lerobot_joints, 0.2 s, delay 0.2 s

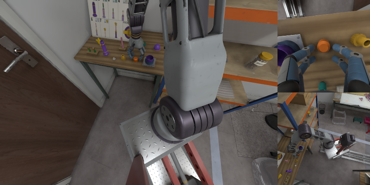R joints 7 35 112 0 33 -55, 810 -63 824, 0 0 -100, 67 74 0, 48, tips 18 -32 146, 18 32 146, -18 31 146, -18 -32 146. Torso joints 361. Base. Head -25 62. Camera 287 163 1314, 42 -20 -88, -42 -91 0
{"j1.pos": 6.9, "j2.pos": 34.7, "j3.pos": 112.0, "j4.pos": -0.2, "j5.pos": 33.1, "j6.pos": -54.8, "grip.pos": 38, "thumb_x.pos": 18.2, "thumb_y.pos": -31.9, "thumb_z.pos": 146.4, "index_x.pos": 18.4, "index_y.pos": 31.7, "index_z.pos": 146.3, "middle_x.pos": -18.4, "middle_y.pos": 31.4, "middle_z.pos": 146.3, "ring_x.pos": -18.4, "ring_y.pos": -31.6, "ring_z.pos": 146.1, "t1.pos": 361.4, "forward.pos": 0.0, "left.pos": 0.0, "turn_left.pos": 0.0, "pan.pos": -25.1, "tilt.pos": 62.0}

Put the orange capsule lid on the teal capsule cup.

{"j1.pos": 6.8, "j2.pos": 34.5, "j3.pos": 112.4, "j4.pos": -0.3, "j5.pos": 32.9, "j6.pos": -54.7, "grip.pos": 24, "thumb_x.pos": 18.2, "thumb_y.pos": -22.1, "thumb_z.pos": 146.4, "index_x.pos": 18.4, "index_y.pos": 21.6, "index_z.pos": 146.3, "middle_x.pos": -18.4, "middle_y.pos": 21.3, "middle_z.pos": 146.3, "ring_x.pos": -18.4, "ring_y.pos": -21.6, "ring_z.pos": 146.1, "t1.pos": 361.4, "forward.pos": -0.1, "left.pos": 0.1, "turn_left.pos": 0.0, "pan.pos": -25.0, "tilt.pos": 62.0}
